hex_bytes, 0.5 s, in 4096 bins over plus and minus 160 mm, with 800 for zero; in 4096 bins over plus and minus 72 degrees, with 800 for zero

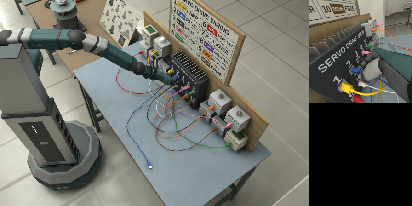R 120 1207 1080, 60 57 57, 65 7 -76, 2, tips 13 35 124, 16 59 125, 6 45 63. Base. Camera 2158, 0 80 59, 100 0 0

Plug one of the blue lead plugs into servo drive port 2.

83080783E8058067F8FFF800800800800800800800800800800800800
